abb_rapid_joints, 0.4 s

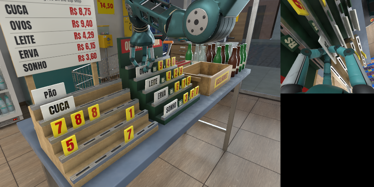R joints 12 25 86 -30 -84 -132, 539 -152 187, 2 1 -100, -44 90 0, 1, tips 0 -7 148, 11 6 150, -6 3 147. Torso joints 835. Camera 113 376 354, 60 -71 -38, -77 -63 -3
MoveAbsJ [11.9,25.2,86.0,-30.2,-84.2,-131.6], vmax, fine, tool0;
g_MoveTo 1.0;
Set_thumb [0.0,-7.0,148.1];
Set_index [10.9,6.3,149.7];
Set_middle [-5.9,3.4,147.4];
Set_torso [835.5];

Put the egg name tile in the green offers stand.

MoveAbsJ [12.0,25.1,86.1,-30.2,-84.2,-131.6], vmax, fine, tool0;
g_MoveTo 24.4;
Set_thumb [0.0,-19.8,153.1];
Set_index [17.7,9.8,152.4];
Set_middle [-18.8,10.9,153.4];
